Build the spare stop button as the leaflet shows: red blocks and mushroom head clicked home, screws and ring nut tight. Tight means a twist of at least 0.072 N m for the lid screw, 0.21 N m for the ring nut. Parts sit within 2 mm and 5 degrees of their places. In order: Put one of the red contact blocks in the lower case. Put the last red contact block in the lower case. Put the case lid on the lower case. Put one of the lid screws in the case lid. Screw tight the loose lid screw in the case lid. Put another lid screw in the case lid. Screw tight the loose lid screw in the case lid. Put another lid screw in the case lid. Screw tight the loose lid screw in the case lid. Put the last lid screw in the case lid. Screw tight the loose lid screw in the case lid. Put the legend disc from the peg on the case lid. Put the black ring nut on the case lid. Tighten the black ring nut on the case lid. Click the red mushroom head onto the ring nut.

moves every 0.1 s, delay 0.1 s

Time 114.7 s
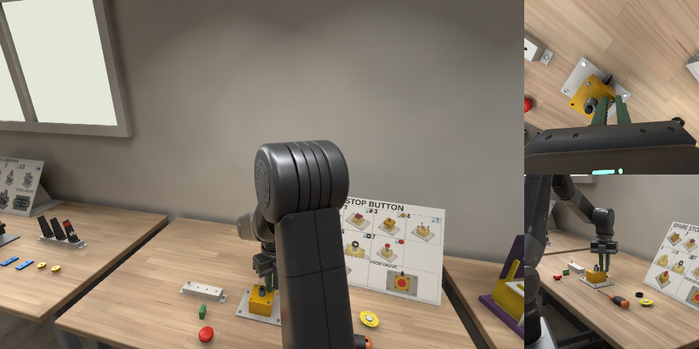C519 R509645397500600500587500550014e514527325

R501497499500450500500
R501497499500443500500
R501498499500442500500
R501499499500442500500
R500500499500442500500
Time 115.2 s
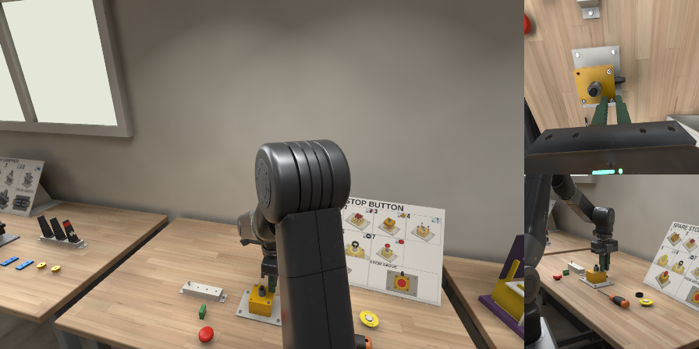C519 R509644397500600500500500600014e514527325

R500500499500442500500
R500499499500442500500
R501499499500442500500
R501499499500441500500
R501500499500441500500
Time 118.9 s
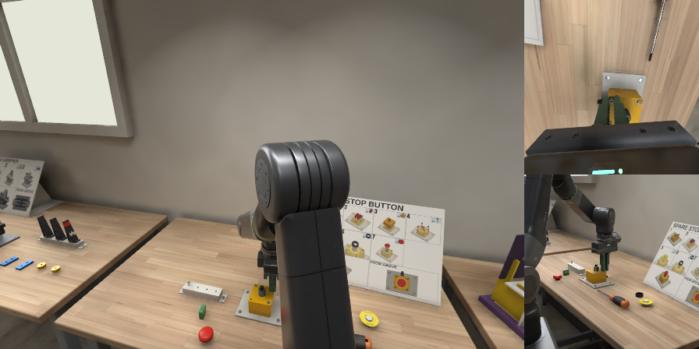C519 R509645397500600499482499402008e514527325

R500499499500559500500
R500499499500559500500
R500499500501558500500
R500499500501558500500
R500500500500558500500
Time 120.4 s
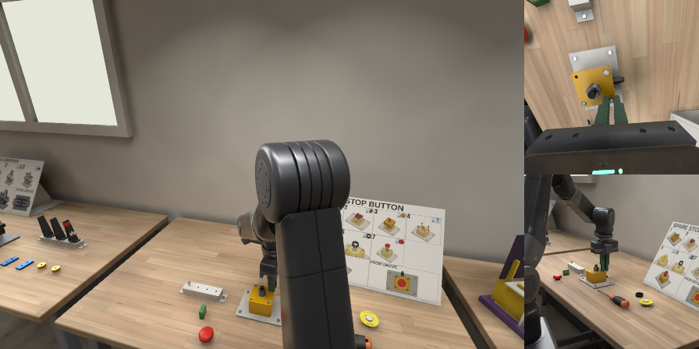C519 R509645397500600500540500592008e514527325

R501499499500554500510
R501499499500533500507
R501499499500511500500
hold
hold
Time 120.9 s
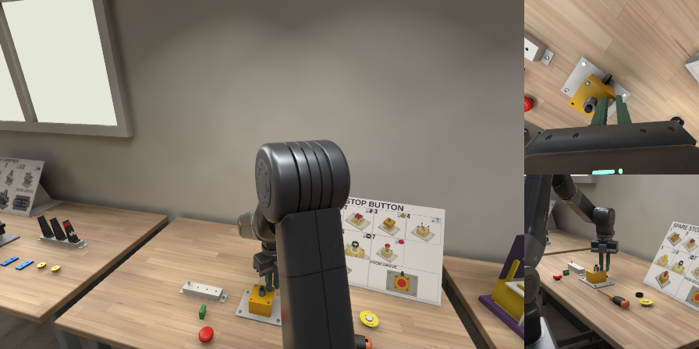C519 R509645397500600500587500550015e514527325

hold
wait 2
R500500499500475500500
R500500499500450500500
R500499499501443500500
R501499499501442500500
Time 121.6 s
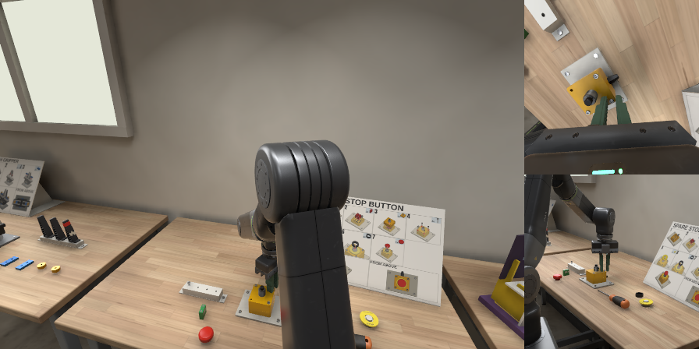C519 R509645397500600500553500585015e514527325

R501499498500442500500
R501500499500442500500
R500499499500442500500
R500499499500442500500
R501499499500442500500
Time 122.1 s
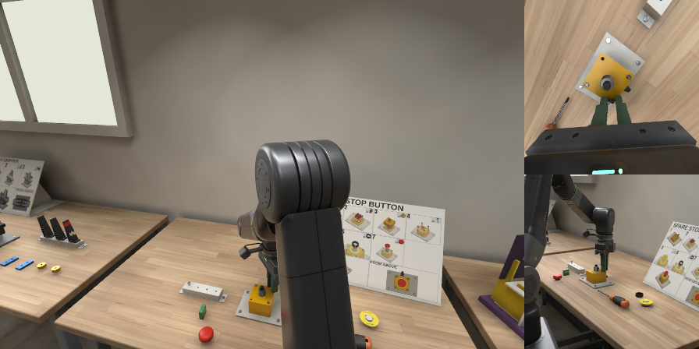C519 R509645397500600500438500578015e514527325

R501500499500442500500
R500500499500441500500
R500499499500441500500
R501499499500442500500
R501499499500442500500
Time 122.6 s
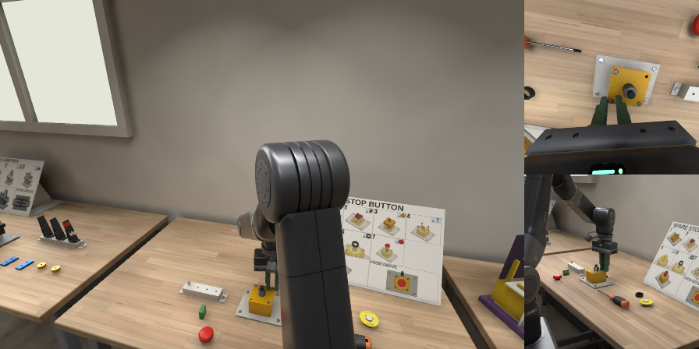C519 R509645397500600500401500488015e514527325

R501499499500442500500
R500499499501442500500
R500499499501442500500
R501499499500442500500
R501500499500442500500
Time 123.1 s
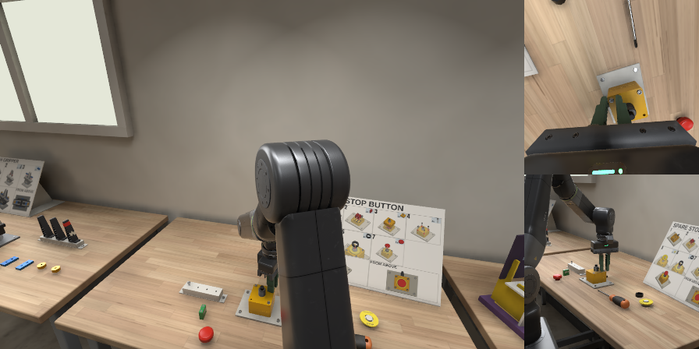C519 R509645397500600500467500405015e514527325

R500500499500442500500
R500499499500441500500
R501499499501441500500
R501499499501442500500
R501499499500442500500
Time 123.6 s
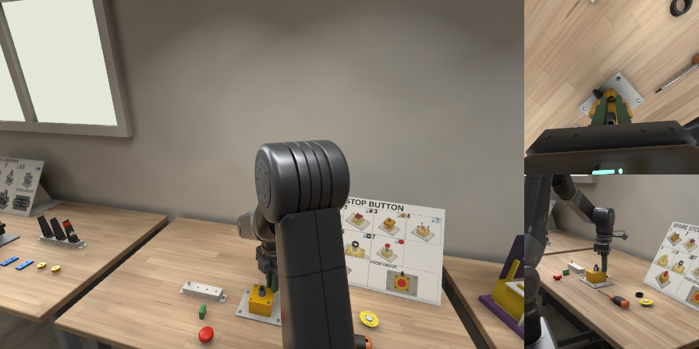C519 R509645397500600500571500430015e514527325

R500500499500442500500
R500500499500446500486
R501499499500467500500
R501499499500489500500
hold
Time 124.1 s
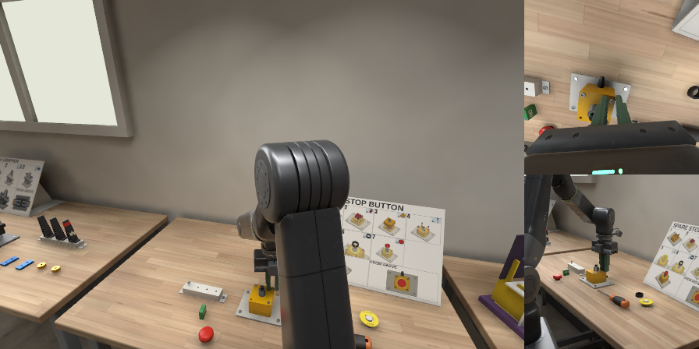C519 R509645397500600500600500508014e514527325

hold
hold
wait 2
R501499499500525500500
R501499499500550500500
R501499499500557500500
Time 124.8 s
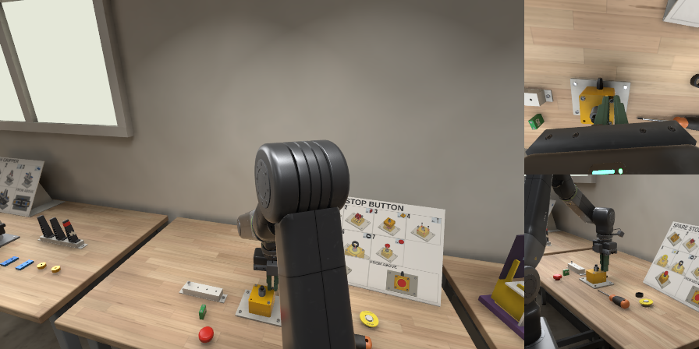C519 R509645397500600500598500481008e514527325

R500499499500558500500
R500499499500558500500
R500499499500558500500
R501499499500558500500
R501499499500558500500
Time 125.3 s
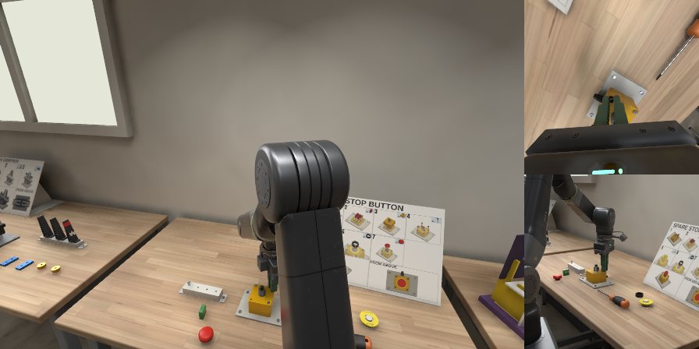C519 R509645397500600499526500404008e514527325

R501499499500559500500
R500499499500559500500
R500499499500558500500
R500499499500558500500
R500499499500558500500
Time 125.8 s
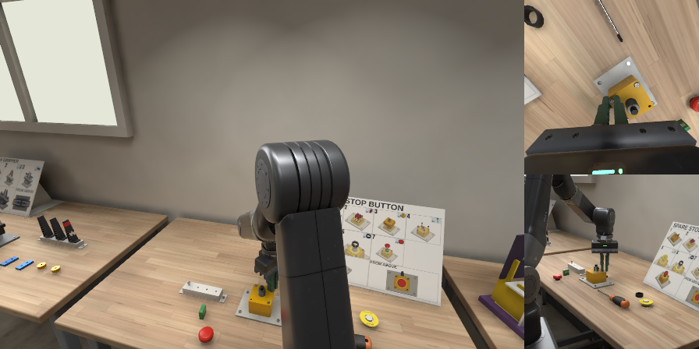C519 R509645397500600500424500435008e514527325

R500499499500558500500
R500499499500558500500
R501499499500558500500
R501499499500558500500
R500499499500558500500
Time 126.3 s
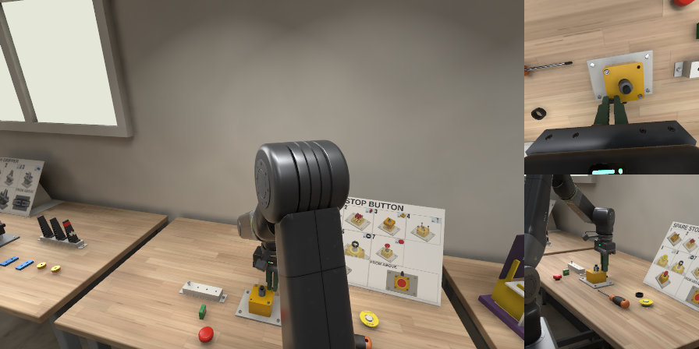C519 R509645397500600500408500540008e514527325

R500499499500558500500
R500499499501559500500
R500499499501559500500
R500499499500558500500
R501499499500558501500
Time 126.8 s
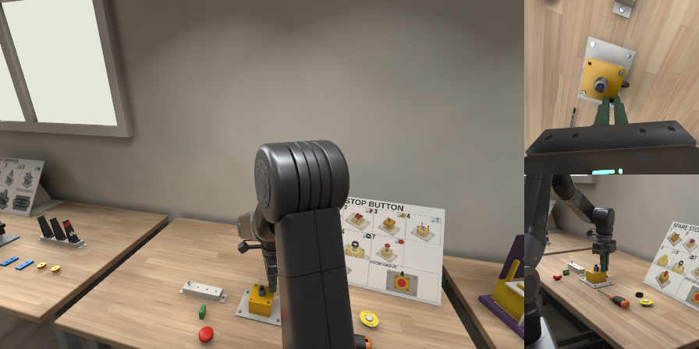C519 R509645397500600500496500600008e514527325

R501499499501558500500
R501499499501558500500
R500499499500554500510
R500499499500534500506
hold
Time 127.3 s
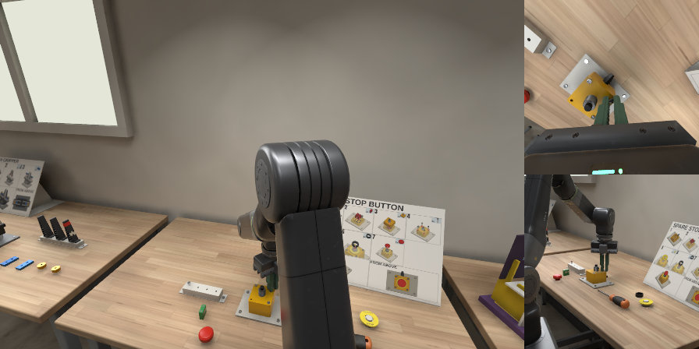C519 R509645397500600500585500553008e514527325

hold
hold
R501500499
hold
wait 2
R500499499500475500500
